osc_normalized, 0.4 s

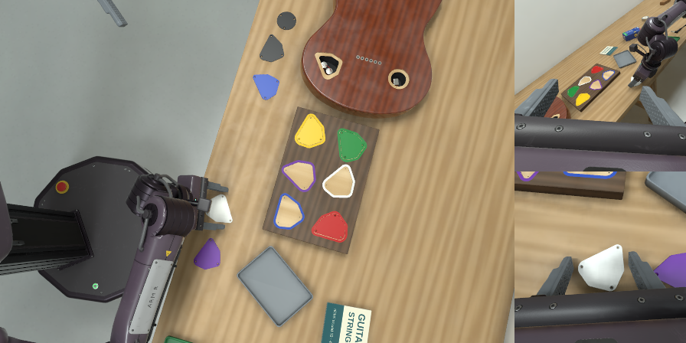R 453 -146 19, 53 -27 -81, -45 -89 0, 74. L 479 199 328, 22 -93 -29, -91 -9 -39, 110. Camera 504 -238 993, 6 14 -99, 93 -37 0

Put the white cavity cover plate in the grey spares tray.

[0.002, 0.000, -0.023, 0.000, 0.000, 0.000, -0.34, 0.000, 0.000, 0.000, 0.000, 0.000, 0.000, -1.00]
